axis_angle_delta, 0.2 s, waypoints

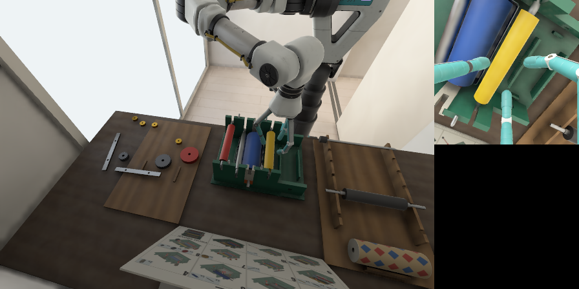R 501 -191 128, 1 0 -100, 1 100 0, 53, tips 0 -33 199, 29 16 199, -28 16 199. Base. Camera 947 -266 644, -61 -17 -77, -22 97 -4

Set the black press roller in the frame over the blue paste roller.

position: 0.0 0.0 0.3; rotation: -0.05 -1.00 -0.08 0.9; gripper: 5.3; thumb: 0.0 0.0 0.0; index: 0.0 0.1 0.0; middle: -0.1 0.0 0.0
base: 0.0 0.0 0.0
